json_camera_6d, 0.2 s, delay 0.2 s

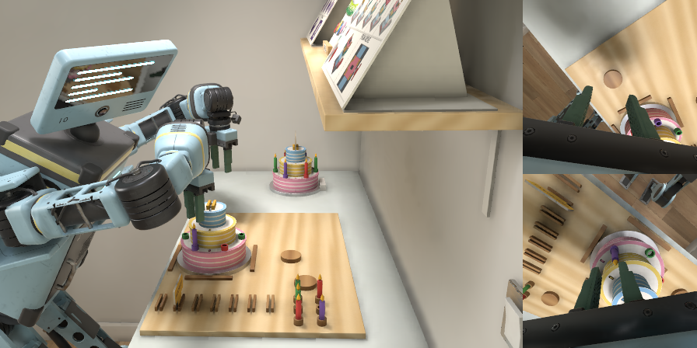R -164 102 1268, 3 95 32, -70 -21 68, 26. L -122 -23 1569, 3 95 32, 67 22 -71, 50. Base. Camera 676, -2 -95 -32
{"right": {"position": [-0.164, 0.102, 1.268], "rotation": [-0.712, 0.248, -0.657, -0.702, -0.210, 0.681], "gripper": 0.026}, "left": {"position": [-0.122, -0.023, 1.569], "rotation": [0.741, -0.235, 0.630, 0.672, 0.222, -0.707], "gripper": 0.050}, "base": [0.000, 0.000, 0.000]}

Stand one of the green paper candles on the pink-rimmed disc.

{"right": {"position": [-0.101, 0.095, 1.226], "rotation": [-0.879, 0.178, -0.443, -0.476, -0.270, 0.837], "gripper": 0.026}, "left": {"position": [-0.121, -0.023, 1.569], "rotation": [0.741, -0.237, 0.629, 0.671, 0.223, -0.707], "gripper": 0.050}, "base": [0.000, 0.000, -0.001]}
